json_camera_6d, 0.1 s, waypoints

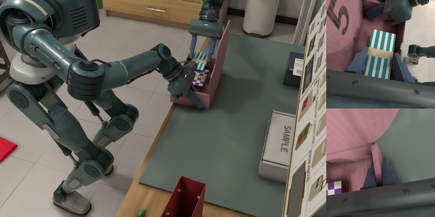R 122 -19 1250, 64 69 33, -32 64 -70, 9. L 127 -178 1319, -21 98 6, -95 -22 24, 51. Base. Camera 851, 0 -75 -67
{"right": {"position": [0.122, -0.019, 1.250], "rotation": [0.694, -0.347, -0.631, -0.320, 0.637, -0.702], "gripper": 0.009}, "left": {"position": [0.127, -0.178, 1.319], "rotation": [-0.243, 0.004, -0.970, -0.947, -0.219, 0.236], "gripper": 0.051}, "base": [0.000, 0.000, 0.000]}

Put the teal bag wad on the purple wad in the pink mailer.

{"right": {"position": [0.121, -0.008, 1.256], "rotation": [0.675, -0.362, -0.643, -0.327, 0.635, -0.700], "gripper": 0.004}, "left": {"position": [0.126, -0.138, 1.337], "rotation": [-0.235, 0.004, -0.972, -0.951, -0.208, 0.229], "gripper": 0.042}, "base": [0.000, 0.000, 0.001]}
